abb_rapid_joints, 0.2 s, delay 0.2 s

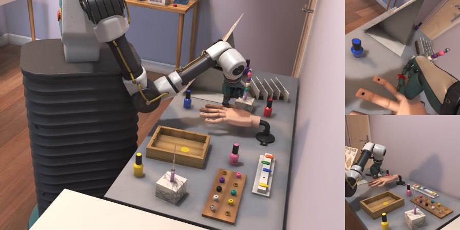R joints 23 0 106 26 -102 -42, 487 -156 60, -5 -6 -100, 60 79 -7, 4, tips 18 33 107, 19 59 108, 6 44 64, -10 42 58, -21 41 52. Torso joints 295. Camera -132 -1349 761, 28 82 -50, 96 -28 7
MoveAbsJ [22.6,-0.3,106.2,25.9,-102.1,-42.2], vmax, fine, tool0;
g_MoveTo 4.0;
Set_thumb [17.7,32.6,106.7];
Set_index [18.6,58.9,107.9];
Set_middle [6.4,44.4,64.2];
Set_ring [-9.6,41.5,57.6];
Set_little [-21.5,40.7,52.4];
Set_torso [294.9];

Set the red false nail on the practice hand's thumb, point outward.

MoveAbsJ [22.6,-0.3,106.1,25.7,-102.0,-42.2], vmax, fine, tool0;
g_MoveTo 10.8;
Set_thumb [17.7,27.4,107.0];
Set_index [18.4,64.0,108.1];
Set_middle [6.4,44.5,64.2];
Set_ring [-9.6,40.5,57.6];
Set_little [-21.2,40.7,52.3];
